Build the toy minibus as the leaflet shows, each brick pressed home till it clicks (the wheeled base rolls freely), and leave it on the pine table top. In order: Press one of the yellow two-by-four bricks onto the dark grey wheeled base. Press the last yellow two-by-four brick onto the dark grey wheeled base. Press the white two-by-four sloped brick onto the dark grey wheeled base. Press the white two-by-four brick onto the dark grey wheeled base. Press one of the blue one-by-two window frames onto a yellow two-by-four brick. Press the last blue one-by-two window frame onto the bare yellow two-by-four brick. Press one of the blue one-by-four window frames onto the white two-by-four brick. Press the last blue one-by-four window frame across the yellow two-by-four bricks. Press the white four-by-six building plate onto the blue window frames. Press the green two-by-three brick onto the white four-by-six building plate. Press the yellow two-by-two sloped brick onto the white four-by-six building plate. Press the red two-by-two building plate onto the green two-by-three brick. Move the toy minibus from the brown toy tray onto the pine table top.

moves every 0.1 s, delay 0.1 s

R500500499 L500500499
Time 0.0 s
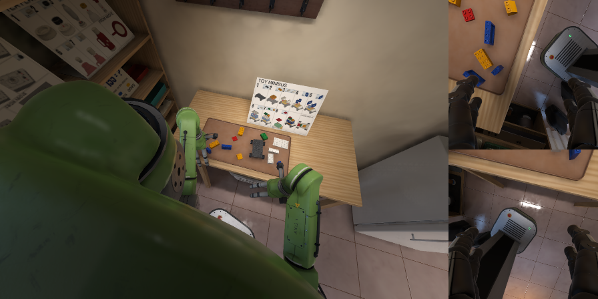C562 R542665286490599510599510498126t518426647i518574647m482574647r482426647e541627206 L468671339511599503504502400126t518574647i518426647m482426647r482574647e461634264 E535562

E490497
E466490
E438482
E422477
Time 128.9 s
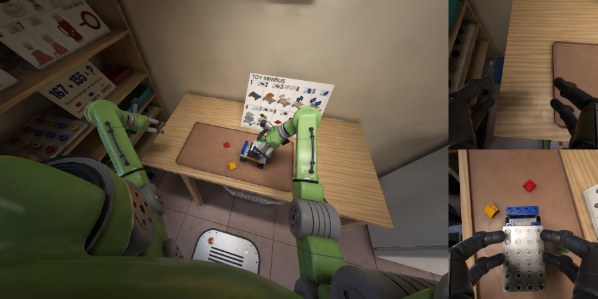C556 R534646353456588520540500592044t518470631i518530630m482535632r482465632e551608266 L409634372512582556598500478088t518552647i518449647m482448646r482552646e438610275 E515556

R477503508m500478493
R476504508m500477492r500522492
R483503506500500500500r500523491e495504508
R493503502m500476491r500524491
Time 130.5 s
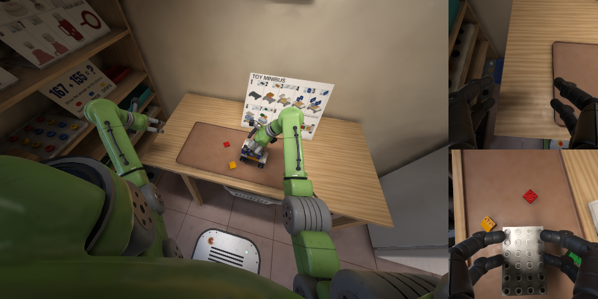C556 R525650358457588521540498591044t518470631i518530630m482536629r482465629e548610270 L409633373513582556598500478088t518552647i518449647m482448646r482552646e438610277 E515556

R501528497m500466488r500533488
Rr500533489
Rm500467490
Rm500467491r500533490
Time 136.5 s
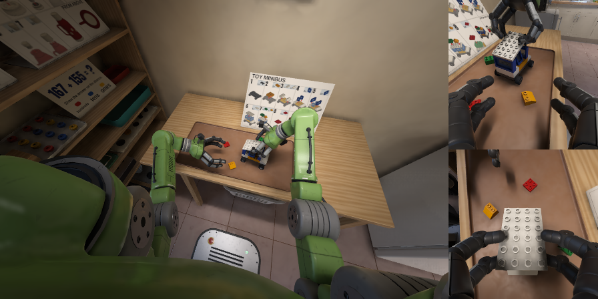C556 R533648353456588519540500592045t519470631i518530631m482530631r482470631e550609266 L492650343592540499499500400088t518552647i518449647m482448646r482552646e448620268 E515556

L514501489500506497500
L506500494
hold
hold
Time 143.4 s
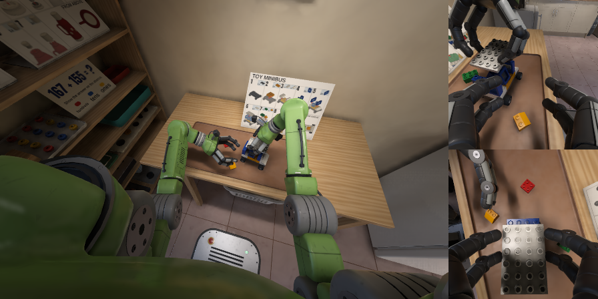C556 R531643353465592518547500588056t518464636i518536636m482538636r482462637e548604267 L506644341586547482480500402061t518539647i518462647m482463646r482537646e451617275 E515556

R527499485504499508500r500510498 L532490512505509515500t500495500
R527499485504499508500 L531496513505509515500t500497499i500505499m500504499r500496499
R534499482505500510500 L530499512505509514500t500490498i500516497m500515497r500485497
R539499479505500511500m500489498 L530499512506508514500t500499500i500499500m500500501r500500501
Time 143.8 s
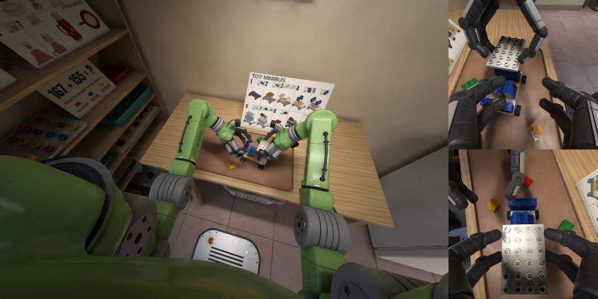C556 R542642347454585524546500589056t518464636i518536636m482537636r482463637e552607259 L519640346571565475467499405051t518534647i518467647m482467646r482533646e457610288 E515556

R533499482504500509500m500489497r500511497 L528499510506507513500i500496501m500496501r500504501
R521499488503499506500 L524499508506507511500
R509499494 L516500506505505508500m500497500
R502500497500500501500m500489497 L509500503503503505500
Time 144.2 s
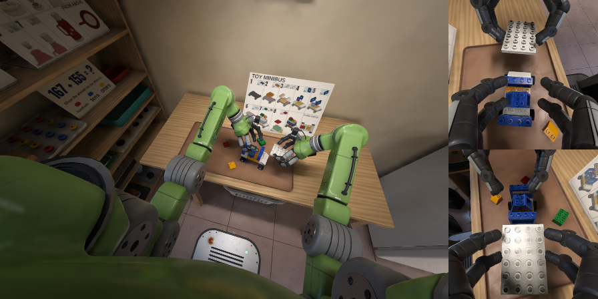C556 R555642341443577530546500589056t518464636i518536636m482537636r482463636e556608254 L530640351555579473457499410049t518533647i518468647m482468646r482532646e466604298 E515556

Rr500512497 L503500501i500499500
R498499499m500488497 L500499500501500500500
L499499499
hold
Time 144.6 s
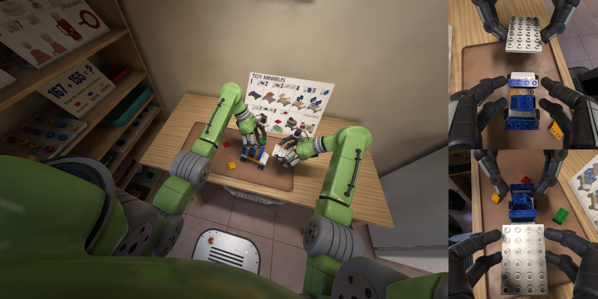C556 R556642340443576530546500589056t518464636i518536636m482537636r482463636e557608254 L533640352551582473454499411050t518533647i518467647m482467646r482533646e469603300 E515556

hold
Rr500512496
Rm500487497r500513496
L498500499
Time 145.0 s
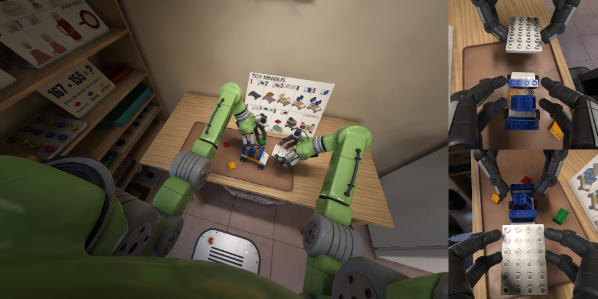C556 R556642340443576530546500589056t518464636i518536636m482537636r482463636e557608254 L533640352551582473454500411050t518533647i518467647m482467646r482533646e469603299 E515556

Rr500513497
hold
Rm500486497
hold
Rr500514497 L496501494
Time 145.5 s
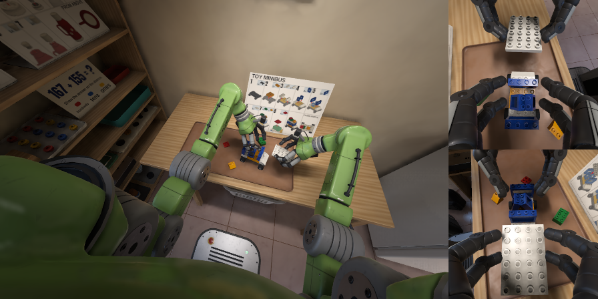C556 R556642340443576530546500589056t518463636i518536636m482537636r482463635e557608254 L532641352551582473454500411050t518533647i518467647m482467646r482533646e469603299 E515556

L490503485
L487506480
Rm500485497 L489510481
L493512486
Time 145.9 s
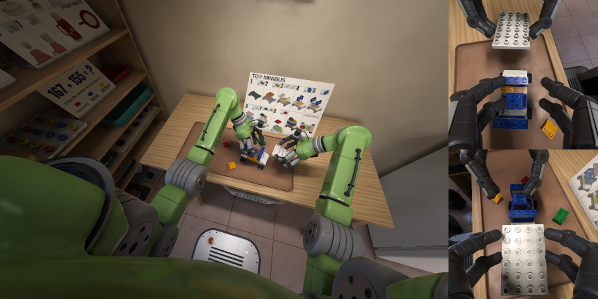C556 R556642340443576530546500589056t518463636i518536636m482537636r482463635e557608254 L529642347551582474454500411050t518533647i518467647m482467646r482533646e466605294 E515556

L497511493
Rr500515497 L499507498
L499505499
Rm500484497 L499503499
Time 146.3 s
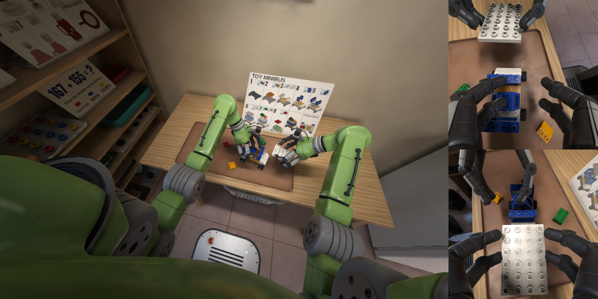C556 R556642340443576530546500589056t518463636i518536636m482537636r482463636e557608254 L528647344551582474454500411050t518533647i518467647m482467646r482533646e465608291 E515556

L499502499
hold
L500501499
Rm500484496r500516497
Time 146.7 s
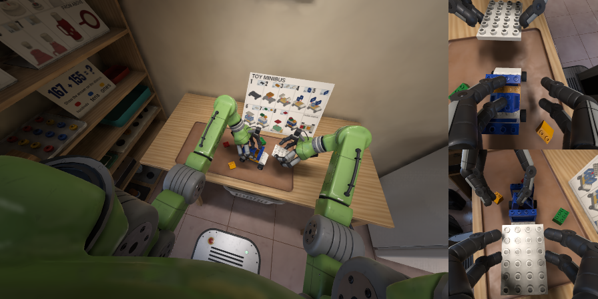C556 R556642340443576530546500589056t518463636i518536636m482537636r482463636e557608254 L528647344551582474454500411050t518533647i518467647m482467646r482533646e465609291 E515556

hold
L499500499m500499501
hold
Rr500517497 L500499500
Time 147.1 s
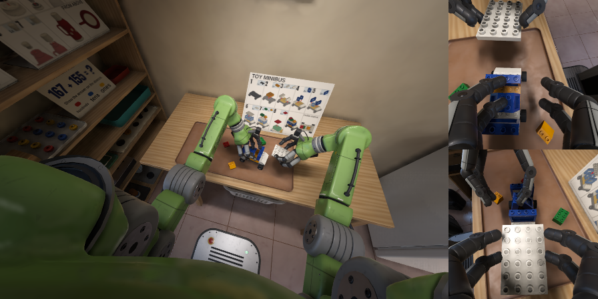C556 R556642340443576530546500589056t518463636i518536636m482537636r482463636e557608254 L528648344551582474454500411050t518533647i518467647m482468646r482533646e465609291 E515556

Rm500483496 L501499502m500498501
Rr500517496 L501499503
L501499503
L502499503
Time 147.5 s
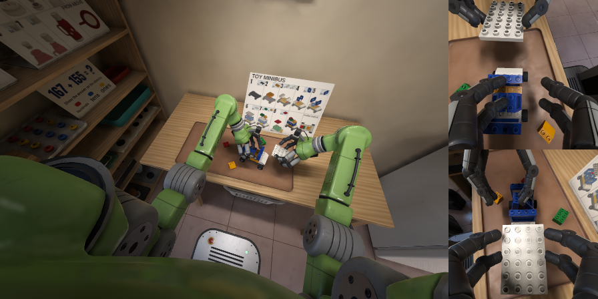C556 R556642340443576530546500589056t518463636i518536636m482537636r482463636e557608254 L528647345551582474454500411050t518533647i518467647m482469647r482533646e465608292 E515556

L502499504m500496500
Rm500483495 L502500504m500495500
Rr500518495 L502500504
L502500504
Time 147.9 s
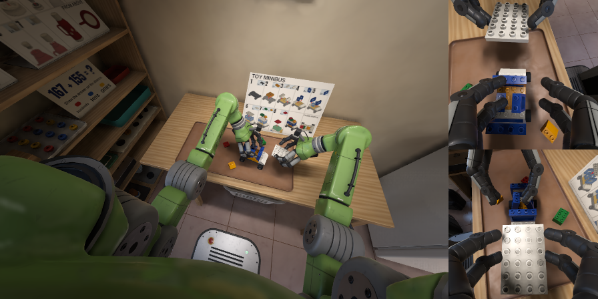C556 R556642340443576530546500589056t518464636i518536636m482537636r482463636e557608254 L529647347551582474454500411050t518533647i518467647m482468646r482533646e466608294 E515556

L502500504m500496501
Rm500482495 L502500503
Rr500518494 L502501503
L501501502
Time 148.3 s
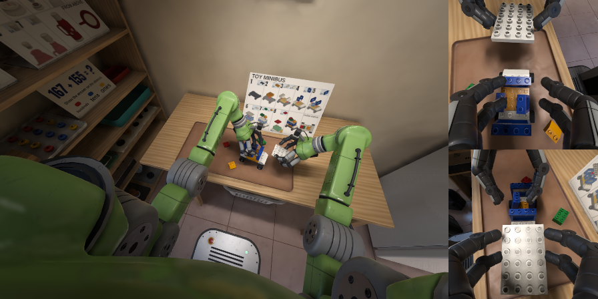C556 R556642340443576530546500589056t518464636i518536636m482537636r482463636e557608254 L530646349551582474454500411050t518533647i518467647m482467646r482533646e467607296 E515556

L501501501
L500501500
hold
Rr500519495
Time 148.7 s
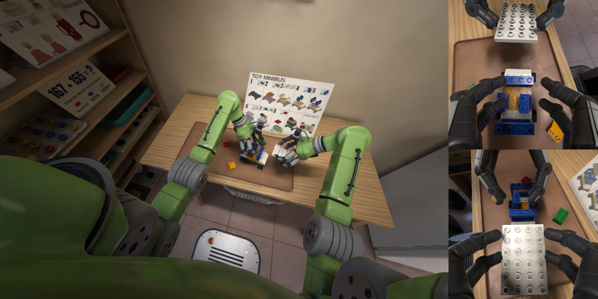C556 R556642340443576530546500589056t518464636i518536636m482537636r482463636e557608254 L530646350551582474454500411050t518533647i518467647m482467646r482533646e467607296 E515556

hold
hold
L500502499
Rr500519494 L500503499
Rm500481494 L500504499
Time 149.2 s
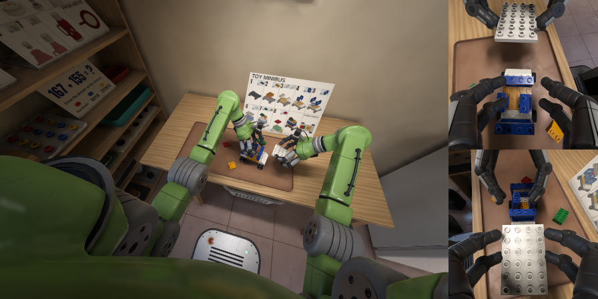C556 R556642340443576530546500589056t518464636i518536636m482537636r482463636e557608254 L530647350551582474454500411050t518533647i518467647m482467646r482533646e467607296 E515556

L500505499
L500506499
Lm500495502
L499507499
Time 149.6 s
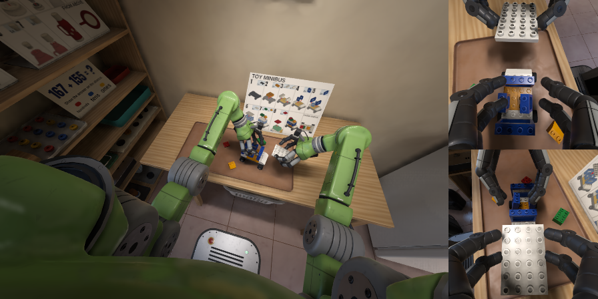C556 R556642341443576530546500589056t518464636i518536636m482537636r482463636e557608254 L531647350551582474454501411050t518533647i518467647m482469646r482533646e468607297 E515556

Rr500520494
Lm500492502
Lm500492503
Rm500480494 Lm500491503
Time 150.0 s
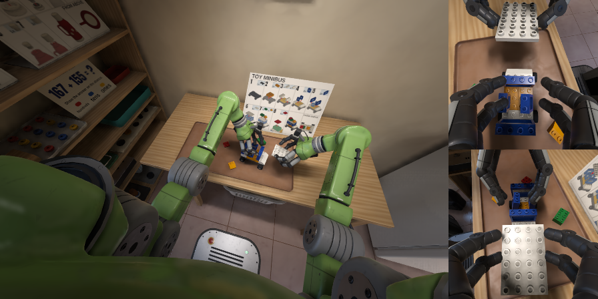C556 R556642341443576530546500589056t518463636i518536636m482537636r482463636e557608255 L531647351552582475454502411050t518533647i518467647m482470646r482533646e468607297 E515556

hold
Lm500490503
L500506498
L499502499m500489502
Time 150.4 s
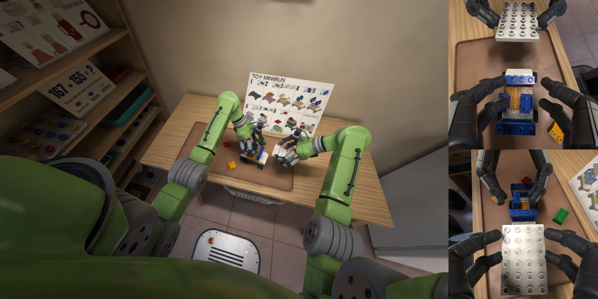C556 R556642341443576530546500589056t518463636i518536636m482537636r482463636e557608255 L531647351552582475454502411050t518533647i518467647m482470646r482533646e468607297 E515556

L499499500m500488502
L499497500
L500496499
Rr500521494 L500495499
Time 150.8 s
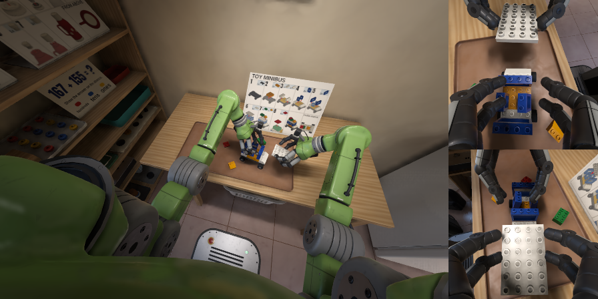C556 R556642341443576530546500589056t518463636i518536636m482537636r482463636e557608254 L530646350551582474454500411050t518533647i518467647m482464648r482533646e468606297 E515556

Rm500479494 L501494502m500497500
L504495509m500502499
L507498515m500507499
L508499517m500507499
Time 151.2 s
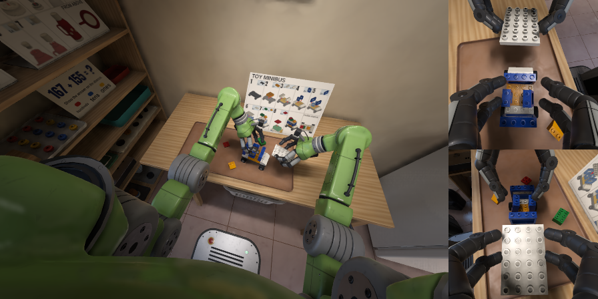C556 R556641340443576530546500589056t518463636i518536636m482537636r482463636e557608254 L531644352551582473454500411050t518533647i518467647m482459648r482533646e468605299 E515556

L507500514m500505499
L504501508m500503499
Rm500479493 L501503502
L499503499
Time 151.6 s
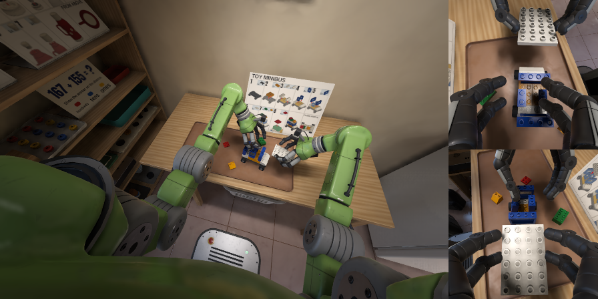C556 R556642340443576530546500589056t518463636i518536636m482537636r482463636e557608253 L534645357551582473454499411050t518533647i518467647m482466647r482533646e471602304 E515556

L499504498
L499504498
Rr500522494 L498503498
L498503497
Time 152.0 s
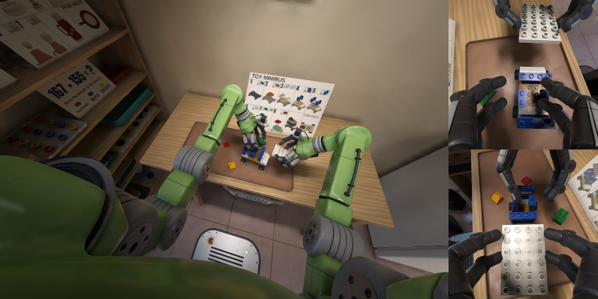C556 R556642340443576530546500589056t518463636i518536636m482537636r482463636e557608254 L534646358551582473454500411050t518533647i518467647m482467646r482532646e471603304 E515556

L497502495r500502501
Rm500478493 L497502494r500503502
L497502494r500505502
Rr500522493 L497503495r500506502
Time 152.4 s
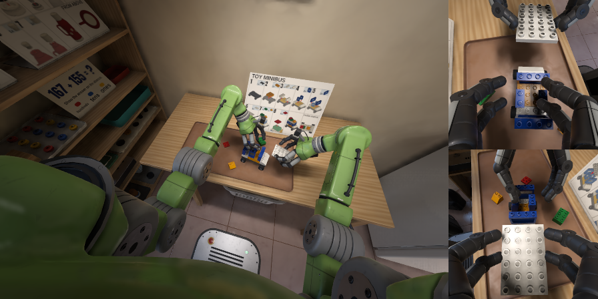C556 R556642340443576530546500589056t518463636i518536636m482537636r482463636e557608254 L533646357551582474454500411050t518533647i518467647m482467646r482529645e470604303 E515556

L498502496r500505501
L498500497r500505501
L498501496
hold
